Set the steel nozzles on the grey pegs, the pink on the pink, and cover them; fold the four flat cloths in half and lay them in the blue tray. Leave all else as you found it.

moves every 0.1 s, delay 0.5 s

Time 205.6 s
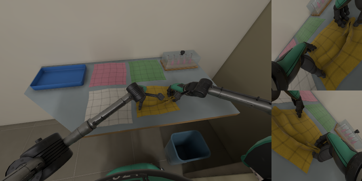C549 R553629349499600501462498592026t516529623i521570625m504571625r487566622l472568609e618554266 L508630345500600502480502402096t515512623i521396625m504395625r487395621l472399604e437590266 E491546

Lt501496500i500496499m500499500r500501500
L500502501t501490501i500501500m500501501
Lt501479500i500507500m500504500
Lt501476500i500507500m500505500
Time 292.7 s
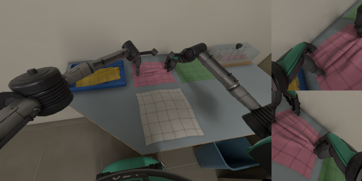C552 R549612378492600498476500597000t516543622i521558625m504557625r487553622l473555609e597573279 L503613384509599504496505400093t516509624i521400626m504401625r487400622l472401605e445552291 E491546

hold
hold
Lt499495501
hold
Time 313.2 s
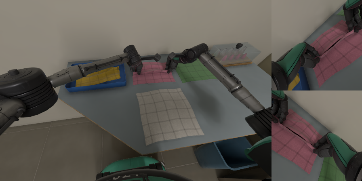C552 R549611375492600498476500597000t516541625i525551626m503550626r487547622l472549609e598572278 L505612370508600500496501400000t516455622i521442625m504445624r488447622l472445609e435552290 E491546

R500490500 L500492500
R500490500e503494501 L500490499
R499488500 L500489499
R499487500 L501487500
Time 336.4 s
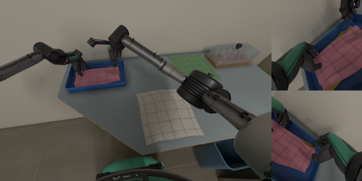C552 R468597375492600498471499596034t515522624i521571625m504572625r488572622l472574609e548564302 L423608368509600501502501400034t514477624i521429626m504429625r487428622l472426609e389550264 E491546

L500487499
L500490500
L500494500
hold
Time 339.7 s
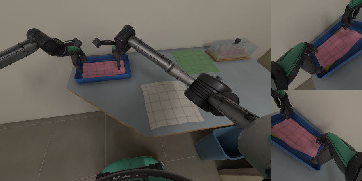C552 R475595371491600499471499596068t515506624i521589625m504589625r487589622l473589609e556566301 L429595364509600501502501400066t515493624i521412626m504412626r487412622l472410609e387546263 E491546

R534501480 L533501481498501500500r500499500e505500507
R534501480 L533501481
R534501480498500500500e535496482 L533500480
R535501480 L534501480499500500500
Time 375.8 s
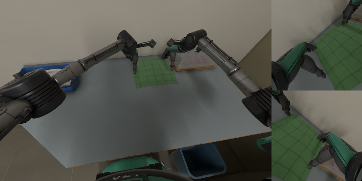C552 R547605384493599493472505596096t515488623i521606624m504606625r487607622l472604602e594564288 L499606377509599495500495400096t515512623i521396625m504394626r487393622l472395602e440555290 E491546

R500504499 L501504500
R500504500 L500504499
L500503499
R500502500 L499502500
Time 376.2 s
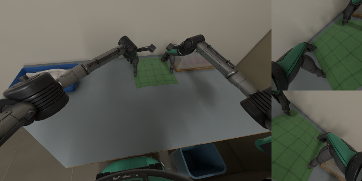C552 R548609385493599493472505596096t515488623i521606624m504606625r487607622l472604602e594565288 L499610378509599495500495400096t515512623i521396625m504394626r487393622l472395602e441556289 E491546

hold
L500501500
hold
hold
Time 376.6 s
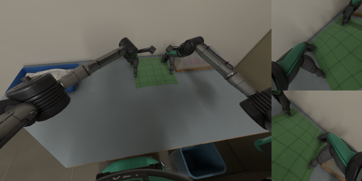C552 R548611384493600493472505596096t515488623i521606624m504606625r487607622l472604602e594565288 L499611378509599495500495400096t515512623i521396625m504394626r487393622l472395602e441556289 E491546

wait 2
R500501499 L500501499
R501501497 L500501497m499500499
R501501496 L500501496
R501500496 L501500496m499502500
R501500496m501497500 L501500497
R501500496 L501500496m500503501
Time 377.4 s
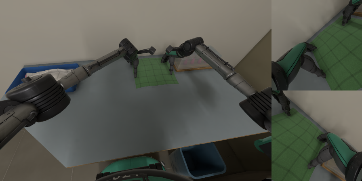C552 R548611385493600493472505596096t515488623i521606624m504606625r487607622l472604602e594566288 L499612378509600495500495400096t515512623i521396625m504393625r487393622l472395602e441557289 E491546

R500500496m500497501 L500500496m500503501
R500500496 L500500496
R501500496 L501500496m500504501e497497501
R501501496m500497501 L501500496m501504501
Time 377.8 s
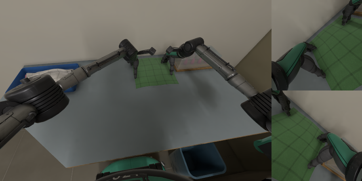C552 R548611383494600493472505596096t515488623i521606624m504608625r487607622l472604602e595566287 L500612376509600495500495400096t515512623i521396625m503392624r487393622l472395602e440557289 E491546

R501501496m500496501 L501500496m501505501
R501501496 L500500496m501504501
R501501496 L501500496
R500501496m500495500 L500500497m500504501
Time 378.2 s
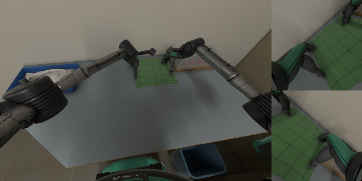C552 R548611382493600493472505596096t515488623i521606624m504608625r487607622l472604602e596566286 L499612375509600495500495400096t515512623i521396625m503392625r487393622l472395602e439558288 E491546

R500501496 L501501496
R501501496 L501501496
R501500496m500496501 L501500496
R501500496 L501500496
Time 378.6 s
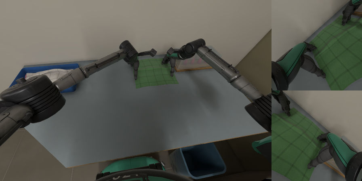C552 R549611381493600493472505596096t515488623i521606624m504608625r487607622l472604602e597566285 L500612373509600495500495400096t515512623i521396625m504394625r487393622l472395602e437557288 E491546

R501500496 L501501496
R501501496 L501501496
Rm500497501
hold
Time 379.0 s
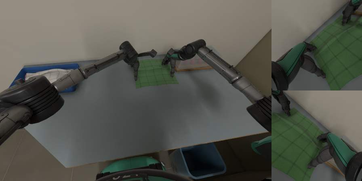C552 R549611379493600493472505596096t515488623i521606624m504606625r487607622l472604602e598566284 L500612372509600495500495400096t515512623i521396625m504393625r487393622l472395602e437558288 E491546

hold
R500499499 L500499500
R500498499t500503501i500498501m500496500r500497500l500499501 L500498500t500497501i500501501m500505501r500503500l500502501
R499498501t500505501i499493502m500498500r500492500l500495503 L500498501t500494502i500503501m500502500r500507500l500505503
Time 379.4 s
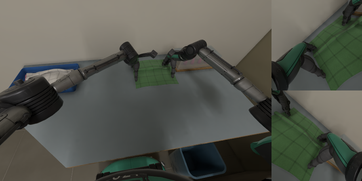C552 R549611378493600493472505596096t515488623i521606624m504606625r487607622l472604602e599566283 L500612371509600495500495400096t515512623i521396625m504394625r487393622l472395602e436558288 E491546

R499499503t500502501i500495502m500499500r500499500l500499501 L500498502500500500500t500499501i500502501m500501500r500501500l500501501
R499499504t500503501r500497500l500498501 L500499503t500499501i500502501r500504500l500502501
R499499503501500500500t500509502i500496501m500497500r500495500l500497502 L500500504501500500500t500492502i500506501m500502500r500505500l500504502
R499499503t500504501i500499500m500498500r500499499l500498501 L500500504t500497501i500499500m500501500r500501500l500502501
R499500503501500501500t500503500i500498499m500495500r500497500l500497501 L500500503501500500500t500496500i500502499m500504500r500504500l500502501
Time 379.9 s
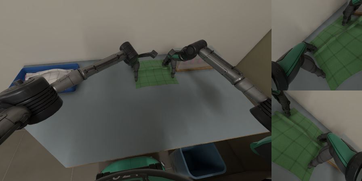C552 R549611377493600493472505596096t515489623i521605624m504604625r487604622l472603603e599566283 L500612371509599495500495400096t515511623i521397625m504396626r487395622l472397603e436558288 E491546

R499500504501500501500i500499499m500495500r500497500 L501499503501500500500i500502499m500504500
R499500503t499501499i500497499r500495500 L500500503501500500500i500504500m500506500l500503501
R499500503501500500500t499502499i500496500m500495500r500496500l500498501 L500500503501500500500t500498500i500504500r500504500
R499500503t500503500i500495500m500495500r500495500l500496502 L500500503501500500500t500496500i500505500m500504500r500504500l500503501
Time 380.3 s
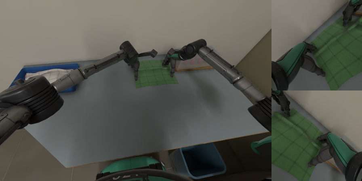C552 R549611379493600493472505596092t515494625i521600626m504603625r487600622l472599605e598566283 L500612372509600495500495400094t515507625i521401626m504397626r487401622l473402605e436558288 E491546

R499500503501500500500t500504500i500495500m500495500r500495500l500496502 L501500503501500500500m500504500r500504500l500503501
R499500503t500505500i500495500m500495500r500495500l500495502 L500500504501500500500t500495500i500504500m500505500r500504500l500505502
R499500503501500500500i500495500m500495500r500496500l500496501 L500500504501500500500i500504500m500505500r500504500
R499500503t500504500i500495500m500495500r500495500l500495501 L500500503t500495500i500505500m500505500r500504500l500505501
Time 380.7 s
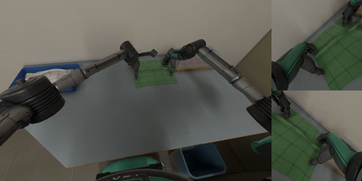C552 R548611380492600494472503596084t515497625i521596625m504597625r487596622l472596606e598566284 L500612373509600497500497400085t515503625i521404625m504402626r488404622l473405607e437558288 E491546

R499500503501500500500t500504500i500495500m500495500r500496500 L501500503501500500500t500497500i500504500m500505500r500505500
R499500503501500500500t500504500i500495500m500495500r500495500l500495500 L500500503t500495500i500505500m500505500r500505500l500504500
R499500503t500504500i500495500m500495500r500496500 L500500503501500500500t500492500i500505500m500505500r500505500l500503500
R499500503501500500500t500504500i500495500m500495500r500495500l500496500 L500500503t500495500i500505500m500505500r500505500l500504500
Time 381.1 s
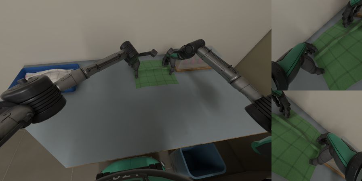C552 R548611381492600495472502596073t515502625i521590625m504591625r487590622l472591609e597566285 L500612375509600498500498400075t515498625i521409625m504407626r488409622l473409608e438558288 E491546

R499500503t500504500i500496500m500495500r500496500l500497500 L500500503501500500500i500505500m500505500r500505500l500504500
R499500503501500501500t500507500i500495500m500495500r500495500l500496500 L500499503t500497500i500505500m500505500r500505500l500503500
R499500503t500505500i500496500m500495500r500496500l500496500 L500500503501500500500i500505500m500505500r500505500l500503500
R499500503501500500500t500504500i500495500m500495500r500495500l500496500 L500500503t500494500i500505500m500506500r500505500l500503500
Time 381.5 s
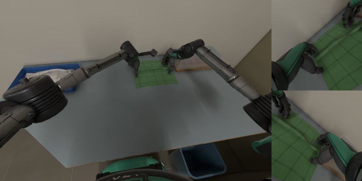C552 R547611383492600496472501596062t515507624i521583625m504584625r487584622l472585610e596566285 L501612376509600499500499400065t515494625i521415625m504414626r488415622l473415610e439557289 E491546

R499499503t500504500i500496500m500495500r500496500l500496500 L500500503i500505500m500506500r500505500l500503500
R499499503t500504500 L501500503t500495500m500505500l500503500
Rt500505500 L501500502t500495500l500503500
R500500501i500498500 Lt500494499i500504499m500502499r500505500l500507500
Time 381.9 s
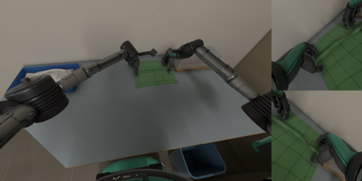C552 R547612384491600498472500596048t515514625i521577625m504577625r488577622l472579609e595567286 L501612378509600500500500400051t515487625i521422625m504421626r488422622l473420610e440557289 E491546

Rt501510498i500494499m500497499 Lt500498500i501500500m499500500r499500500l500501500
Rt500501500i500501500m499500500 Li500499500r500499500
Ri500502500m500501500 Lm500499500
hold
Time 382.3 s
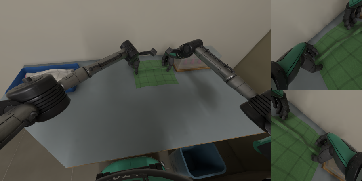C552 R547611385492600498472499596039t515518625i521572625m504572625r488573622l472575609e594567286 L501612379509600500500500400040t515482625i521427625m504427626r488427622l473424610e441557289 E491546

hold
Rt500502500i500498500m500498500r500497500l500498500 L500499501t500497499i500502500m500503500r500502500l500502500
R500500501t500506499m500499500r500494500l500494500 Lt500494499m500501500r500505500l500505500
Rt500502500m500498500r500498500l500499500 L500499502t501487497i500506499m500502499
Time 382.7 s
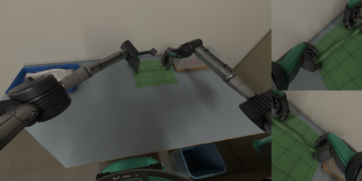C552 R547612386492600498472499596031t515524624i521570625m504571625r488573622l472575609e594567287 L501612379509600500500500400035t515479625i521428625m503428625r487428622l473426610e442557289 E491546

Rt500502500r500496500l500496500 Lt500497500i500504500m500503500
Rt501510498i500495499m500497499r500496500l500496500 Lt500496500i500503500r500503500l500503500
Rt500501500i500498500m500498500r500499500l500498500 L500500500t499504502i500500501m500500501r500500499l500500499
Rt500502500i500496500m500496500r500498500l500498500 Lt499502500m500501500r500502500l500502500
Ri500501500m500501500r500498500l500498500 Lt500495498i500504499m500503499r500504500l500504500
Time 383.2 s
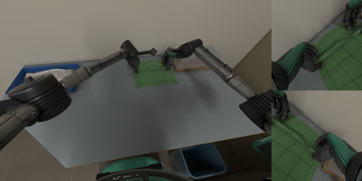C552 R547612386492600498472499596030t515525624i521570625m504571625r488569622l472571609e594567287 L501612379509600500500500400030t515475624i521430625m504430625r488431622l472429610e442557289 E491546

Rt500508498i500497499m500499499r500497500l500497500 Lt500499500i500503500m500502500r500501500l500501500
Rt500500501i500499500m500498500r500500499l501500500 Lt500497500i500503500r500503500l500503500
Rt500503499m500499500r500499500l500498500 Lt501489497i500506498m500502499
Rt501511497i500495499m500497500r500498500 Lt500501501i501500500m500502500r500499500l500499500
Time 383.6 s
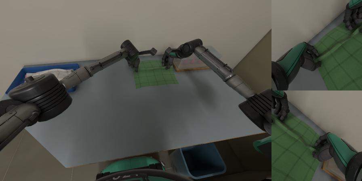C552 R547612386492600498472499596023t516529624i521567625m504568625r488566622l472568610e594567287 L501612380509600500500500400024t515471624i521433626m504432625r488434621l472432609e443557289 E491546

Rt500499500i500501500m500501500r500499500l500500499 Lt500499500i500502500r500503500l500503500
Rt500505499i500497500m500498500r500498500l500499500 Lt500496499i500503500m500502500
Rt499493502i500501501r500501500l501500500 Lt501485495i499510497m500505498r500505500l500505500
Rt500499500m499500500r500499500l500498500 Lt502484494i500509497m500505498
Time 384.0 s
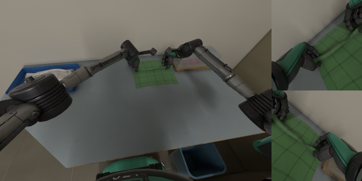C552 R547612386492600498472499596018t515533623i521565624m504566624r488564622l472566610e594567287 L501612380509600500500500400020t515470624i521436625m504434625r488436622l472434609e443557289 E491546

Rt501508498i500496499m500497500r500498500l500497500 Lt501492497m500503499r500502500
Rt500499500i500499500m500501500r500499500l500499500 Lt500498499i500503499l501501500
Rt500504499i500497499m500499499r500498500l500498500 L500500500t501491497i499507498m500502500r500501500
R499500500t499494503i500501501m500499501r500499500l500501500 Lt501488495i499509497m500503499r500501500l500501500
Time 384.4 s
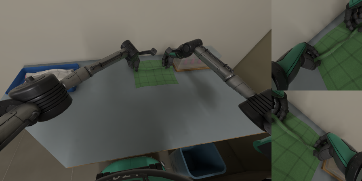C552 R547612386492600498472499596012t516537623i521563625m504565625r488562621l472565609e594567287 L501612380509600500500500400009t516463622i521441625m504437625r488440622l472438609e443557289 E491546

Rt500499500i500499500m500500501r500498500l500498500 Lr500502500l500502500
Rt501509497i500495498m500497499r500498500l500498500 Lt501491497i500508498m500502500
R500499500t500499500i500501500m500499500r500501500l501500500 Lt501494498i500507498m500501500
Rt500505499i500498500m500498500r500498500l500498500 Lt500497500i500506499m500500501r500501500l500501500
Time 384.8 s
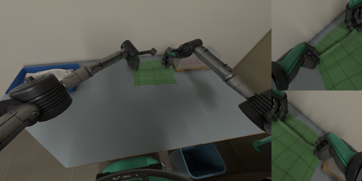C552 R547612386492600498472499596010t516537622i521561625m504564625r488561622l472563609e594567287 L501612380509600500500500400001t516457621i521443624m504440623r488443622l472440609e443557289 E491546

Rt501512496i500494499m500496499 Lt500499500i500505499r500502500l500502500
Rt502519492i499490496m500495497 Lt500501501i500503499
Rt499495503i500500501m500497501r500496500l500496500 Lt500494498i499507498m500502500r500502500l500502500
R500500500t499489503i500504501r500495500l500495500 Lt501485494i499511496m500505499
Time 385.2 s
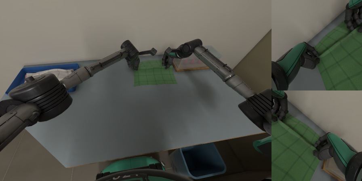C552 R546612386492600498472499596008t516538623i521559624m504562625r488559622l472561609e594567287 L501612380509600500500500400000t516457621i521443624m504442623r488444622l472442609e443557289 E491546

Rm500498502r500495500l500495500 Lt502482492i499513495m500505498
Rt500494501m500495500r500495500l500494500 Lt502482492m501505498r500501500l500501500
Rm500494500r500495500l501494500 Lt502481492
Rm500494500r500495500l501496500 Li499514495
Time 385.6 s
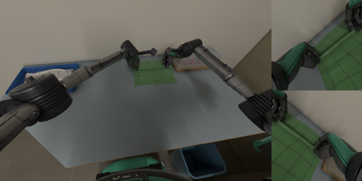C552 R546612386492600498472499596000t515545621i521557624m504557623r488557622l472559609e594567287 L501612380509600500500500400001t516458622i521444625m504442624r488446622l472444609e443557289 E491546

Ri500501500m500494499 Lm500505498r500501500l500501500
Rt501504499i500499500m500499499r500503500l500503500
Rt501514496i500494498m500498498 Lt502481491i499515494m500506498r500501500
Rt502522491i499489496m501496497r500503500 Ll500501500
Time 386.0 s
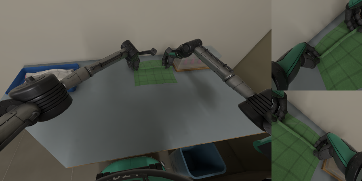C552 R546612386492600498472499596008t515535624i521561625m504555626r488551622l472553609e593567287 L501612380509600500500500400000t516457622i521444625m504444624r488447622l472445609e443557289 E491546

Rt502522491i499489496m501494497 Lr500501500
Rt502518492
Lt502480491
Ri500491497r500499500l500499500
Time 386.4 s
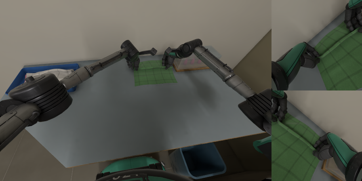C552 R546612386492600498472499596005t515535624i521561625m504549625r487548622l473550609e593567287 L501612380509600500500500400000t516457623i521444626m504444624r488448622l472447609e443557289 E491546

hold
Rt502518492m500492497 Li499516494
hold
Ri499491497r500499500 Lm500506497
Rt501518492i499490497l500499500
Ll500501500
Rt502519491m501492496r500499500
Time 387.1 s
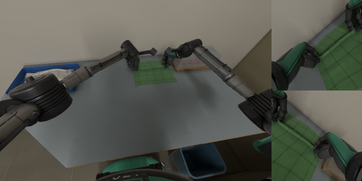C552 R546612386492600498472499596000t516543622i521556624m504550625r487550622l472551610e593567287 L501612380509600500500500400000t516457623i521444626m504444625r488450622l472448609e443557289 E491546

Ri500489496
Rl500499500
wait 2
Rt501520491 L500501500
R500498500 L500499500
R500496500r500499500 L500497500
R499494499m501492496 L500495500
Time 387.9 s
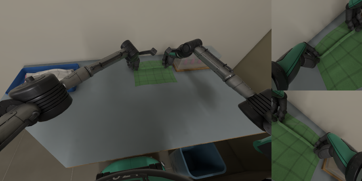C552 R546612386492600498472499596000t517543622i521556625m504548625r487548622l472550610e593567287 L501612380509600500500500400000t516457623i522444626m504444625r488450622l472448609e443557289 E491546

R499493499 L499493499r500501500
R499492499 L499491499
R499491499 L499490499
R499490499 L499490499
R500489499 L499490499
R499489499 L499489499
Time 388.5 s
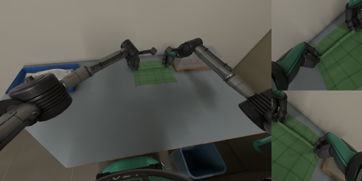C552 R546611386492600498472499596000t517543623i521556625m503548626r487548622l472550610e594567287 L501612380509600500500500400000t515457622i522444626m504444625r488450622l472448609e443556289 E491546

R499490499 L500489499
R499490499 L499490499
R499491499 L498492499
R499492499 L499492499
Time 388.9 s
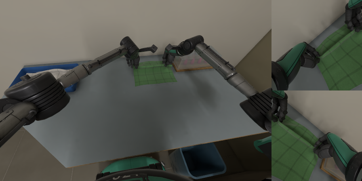C552 R546607386492600498472499596000t517543623i521556625m503548625r487547622l472550610e594566287 L500608380509600500500500400000t515457622i522444626m504444625r488451622l472448609e441555289 E491546

R499493499 L499493499
R499495499 L500495499
hold
R500499500
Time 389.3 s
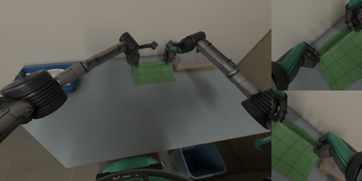C552 R546603386492600498472499596000t517543623i521556625m503548625r487547622l472550610e595565288 L500604379509600501500501400000t515457622i522444626m504444625r488451622l472448609e440554290 E491546

Re503497500
hold
hold
hold
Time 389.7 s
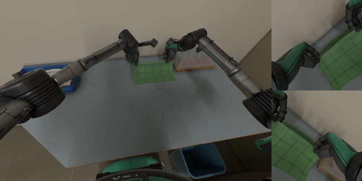C552 R545601385492600498472499596000t517543623i521556625m503548625r487547622l472550610e595564288 L500601379509600501500501400000t515457622i522444626m504444625r488451622l472448609e439554290 E491546

hold
hold
hold
hold
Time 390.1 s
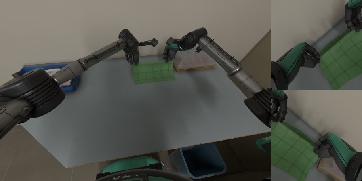C552 R545600385492600498472499596000t517543623i521556625m503548625r487547622l472550610e596563288 L500601379509600500500500400000t515457622i522444626m504444625r488451622l472448609e439553290 E491546

R499496499 L499496499
R498492499 L498492499e495494501
R497486498 L497486499
R496483498 L496483498
R496481498 L496481497
R496479498 L496480497
R495479498 L496479498
